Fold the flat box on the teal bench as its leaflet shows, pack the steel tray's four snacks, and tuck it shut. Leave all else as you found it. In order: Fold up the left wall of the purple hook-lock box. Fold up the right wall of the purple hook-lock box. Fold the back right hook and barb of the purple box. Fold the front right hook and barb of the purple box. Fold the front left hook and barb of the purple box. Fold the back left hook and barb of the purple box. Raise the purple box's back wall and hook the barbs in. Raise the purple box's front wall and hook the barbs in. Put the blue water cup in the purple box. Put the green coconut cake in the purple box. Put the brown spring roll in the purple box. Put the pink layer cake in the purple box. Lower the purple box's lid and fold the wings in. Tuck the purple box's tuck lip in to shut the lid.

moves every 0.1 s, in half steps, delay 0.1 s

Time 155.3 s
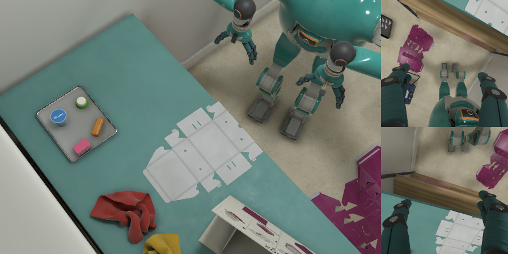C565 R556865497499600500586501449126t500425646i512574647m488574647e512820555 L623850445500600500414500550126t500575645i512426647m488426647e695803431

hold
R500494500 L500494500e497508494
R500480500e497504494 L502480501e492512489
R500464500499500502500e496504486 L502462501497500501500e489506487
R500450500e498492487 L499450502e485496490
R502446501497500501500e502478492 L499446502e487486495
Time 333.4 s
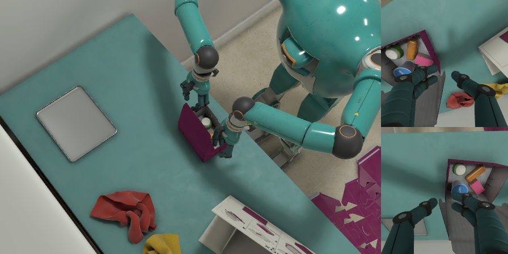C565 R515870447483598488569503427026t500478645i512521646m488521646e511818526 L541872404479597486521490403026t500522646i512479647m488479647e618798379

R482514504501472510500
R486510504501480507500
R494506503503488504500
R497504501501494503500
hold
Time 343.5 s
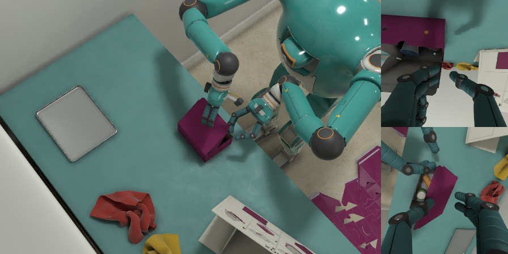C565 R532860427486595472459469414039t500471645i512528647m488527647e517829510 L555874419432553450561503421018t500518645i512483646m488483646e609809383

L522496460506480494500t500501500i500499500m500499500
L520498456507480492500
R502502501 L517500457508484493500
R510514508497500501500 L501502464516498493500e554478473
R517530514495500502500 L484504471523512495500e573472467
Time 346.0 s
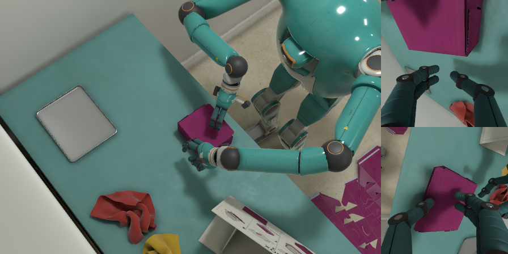C565 R540880433482591462461458418040t500471645i512528647m488527647e517844519 L515886405449578537532557424020t500519645i512482646m488482646e617817377

L485522528
L492512514
L497504505
hold
hold
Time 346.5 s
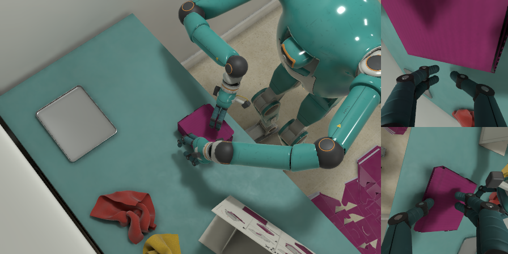C565 R540880433482591462461458418040t500471645i512528647m488527647e517843519 L512890410449578536532557424020t500519645i512482646m488482646e612819380

hold
R509500509500494500500 L506500501500498500500
R516500516500490500500 L512502502500496500500
R513502514 L516502504500496500500
R506506506500498500500 L514502503500496500500
R502506501 L514502503500494500500
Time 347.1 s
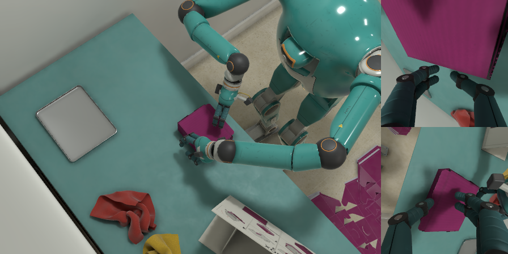C565 R542880435483591461465458417040t500471645i512528647m488527647e516844521 L514890411448578535534557425020t500519645i512482646m488482646e614817379

R500504500e498496504 L514502503
R500510500e498498504 L508500502500498500500
R500516500
R500520500t500501500 L502502501
R499516497
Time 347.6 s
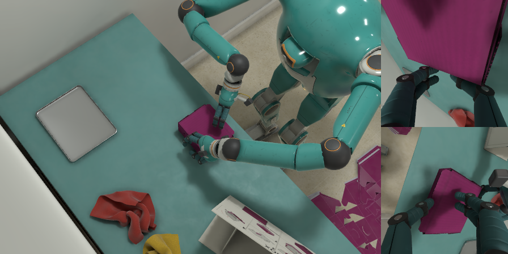C565 R543882435484591461465458416039t500471645i512528647m488527647e516844521 L517890411447578533536557426020t500519645i512482646m488482646e615815378

R497504496
R494490494t500499501
R492484493t500499501
R492484493
R492486493500500500500
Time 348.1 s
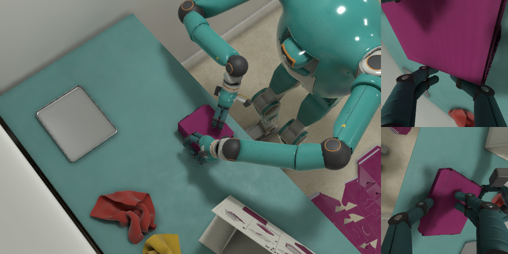C565 R542882435484591461465458416041t500469646i512528647m488527647e516844521 L517890411447578533536557426020t500519645i512482646m488482646e616815378

R492488493503500499500
R490494492505500498500t500504499
R489500491505500498500t500505499
R490500492503500499500
R494500494t500506499
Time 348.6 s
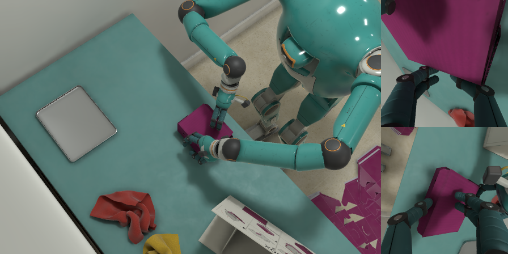C565 R540880433485592465464462415042t500468646i512528647m488527647e516842519 L517890411447578533536557426020t500519645i512482646m488482646e615815378

hold
R498500499500498500500 Li500499501
Rt500505499
R499500497500500500500
Rt500504499
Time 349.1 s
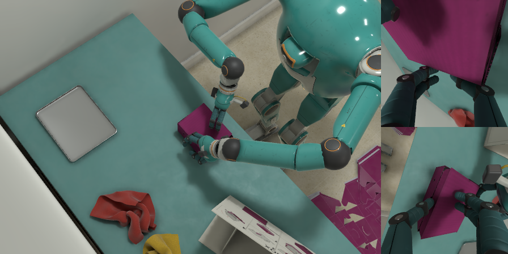C565 R540880433486593465464463414039t500471646i512528647m488527647e516842519 L517890411447578533536557426020t500519645i512482647m488482646e615815378

hold
hold
hold
Rt500503499
L502502501500500500500i500499499
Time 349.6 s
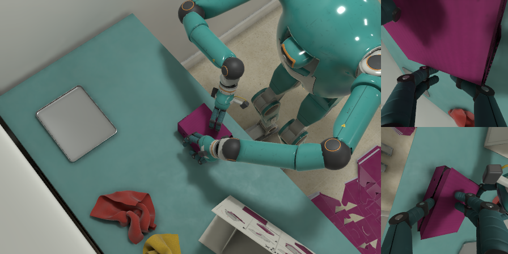C565 R540881433486593466464463414039t500472645i512528647m488527647e516842519 L517890411447578533536557426020t500519645i512482647m488482646e615815378

R497502496505498498500t500502500 L502502501500498500500
R496506495511496497500 L503502499500496500500
R496510495512496495500 L501500498
R497510496511498497500t500502500
R499510497508500498500
